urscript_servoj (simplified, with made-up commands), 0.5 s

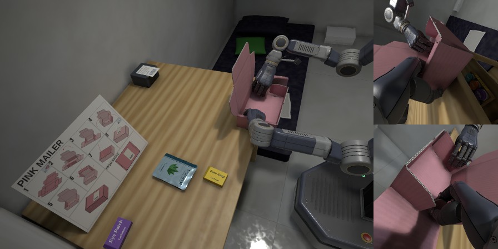R joints 19 36 -21 65 51 -85 -91, 561 -144 800, 23 3 -97, 4 100 4, 0, tips 20 43 122, 21 55 127, 5 52 124, -12 48 120, -27 47 109. L joints 1 29 6 68 52 -83 -111, 567 86 812, 45 -25 -86, 13 97 -22, 21, tips 15 -33 124, 21 -69 125, 3 -68 126, -12 -67 122, -28 -65 109. Torso joints 566. Base. Camera 474 750 1613, 34 -56 -76, -91 -38 -14
right: servoj([0.3342, 0.6310, -0.3701, 1.1336, 0.8919, -1.4811, -1.5811])
right: rq_move(255)
right: set_thumb([0.020, 0.043, 0.122])
right: set_index([0.021, 0.055, 0.127])
right: set_middle([0.005, 0.052, 0.124])
right: set_ring([-0.012, 0.048, 0.120])
right: set_little([-0.027, 0.047, 0.109])
left: servoj([0.0196, 0.5119, 0.1079, 1.1832, 0.9033, -1.4532, -1.9424])
left: rq_move(200)
left: set_thumb([0.015, -0.033, 0.124])
left: set_index([0.021, -0.069, 0.125])
left: set_middle([0.003, -0.068, 0.126])
left: set_ring([-0.012, -0.067, 0.122])
left: set_little([-0.028, -0.065, 0.109])
set_torso([0.566])
set_base([0.000, 0.000, 0.0000])

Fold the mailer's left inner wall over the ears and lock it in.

right: servoj([0.3329, 0.6281, -0.3748, 1.0871, 0.8709, -1.4564, -1.5985])
right: set_thumb([0.020, 0.074, 0.104])
right: set_index([0.019, 0.030, 0.115])
right: set_middle([0.005, 0.041, 0.120])
right: set_ring([-0.011, 0.045, 0.119])
right: set_little([-0.027, 0.048, 0.109])
left: servoj([0.0204, 0.5181, 0.1084, 1.1739, 0.9011, -1.4517, -1.9410])
left: rq_move(217)
left: set_thumb([0.015, -0.039, 0.124])
left: set_index([0.021, -0.070, 0.125])
left: set_middle([0.004, -0.067, 0.126])
left: set_ring([-0.012, -0.066, 0.122])
left: set_little([-0.028, -0.067, 0.109])
set_torso([0.565])
set_base([0.000, 0.000, -0.0001])
